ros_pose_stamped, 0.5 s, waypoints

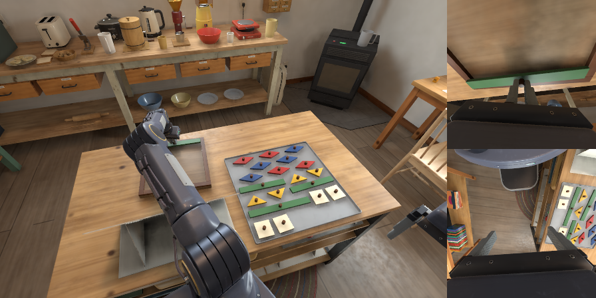R 377 3 398, 0 0 -100, 0 100 0, 110. L 151 869 61, 22 29 -93, -83 55 -3, 12. Base. Head 62 46. Camera 9 73 802, 33 61 -72, 88 -47 0
right_pose: {position: {x: 0.3768, y: 0.0031, z: 0.3984}, orientation: {x: 0.000, y: -1.000, z: 0.000, w: 0.001}}
right_gripper: {position: 0.1100}
left_pose: {position: {x: 0.1511, y: 0.8690, z: 0.0613}, orientation: {x: -0.468, y: 0.864, z: 0.074, w: 0.170}}
left_gripper: {position: 0.0119}
base: {forward: 0.0000, left: 0.0000, turn_left: 0.000}
head: {pan: 1.077, tilt: 0.802}

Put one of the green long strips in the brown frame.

right_pose: {position: {x: 0.3767, y: 0.0028, z: 0.3985}, orientation: {x: 0.000, y: -1.000, z: 0.000, w: 0.000}}
left_pose: {position: {x: 0.1519, y: 0.8709, z: 0.0530}, orientation: {x: -0.466, y: 0.866, z: 0.086, w: 0.161}}
left_gripper: {position: 0.0087}
base: {forward: -0.0001, left: 0.0001, turn_left: 0.000}
